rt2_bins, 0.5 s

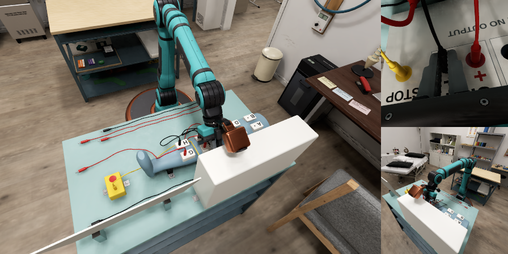R 722 -295 1007, 47 -15 -87, 31 95 0, 10. Base. Camera 900 -668 1651, -40 47 -79, 69 72 7

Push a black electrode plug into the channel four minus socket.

0 131 127 128 128 130 129 255 128 128 128
